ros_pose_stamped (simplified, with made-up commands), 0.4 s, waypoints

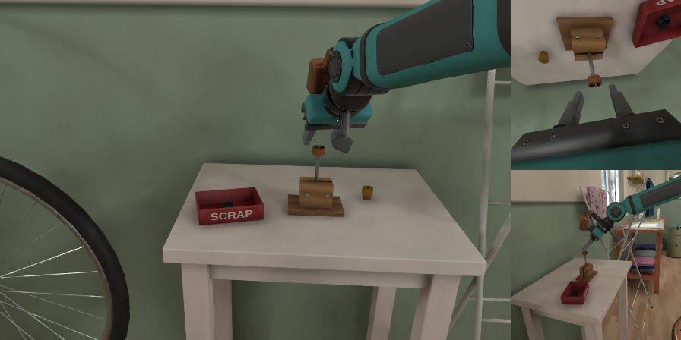R 608 421 958, 55 42 -72, -61 79 0, 47. Camera -163 184 1214, 83 41 -38, 45 -90 1
pose: {position: {x: 0.6083, y: 0.4206, z: 0.9585}, orientation: {x: -0.297, y: 0.878, z: 0.122, w: 0.355}}
gripper: {position: 0.0473}

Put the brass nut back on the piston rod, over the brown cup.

pose: {position: {x: 0.6223, y: 0.3902, z: 0.9915}, orientation: {x: -0.311, y: 0.920, z: 0.078, w: 0.225}}
